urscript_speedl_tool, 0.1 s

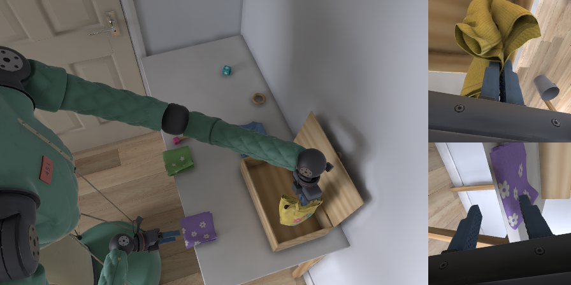R -165 1365 377, 87 41 27, 39 -91 12, 50. L 300 1133 433, 7 97 -21, 29 -22 -93, 4. Base. Camera 2155, -1 86 51, 100 1 0

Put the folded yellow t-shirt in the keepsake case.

speedl(in_tool([0.000, 0.000, 0.000, 0.00, 0.00, 0.00]), a=5) # right
rq_move(139) # right
speedl(in_tool([0.000, 0.009, 0.070, 0.06, 0.02, 0.00]), a=5) # left
rq_move(243) # left
set_base([0.000, 0.000, 0.00])
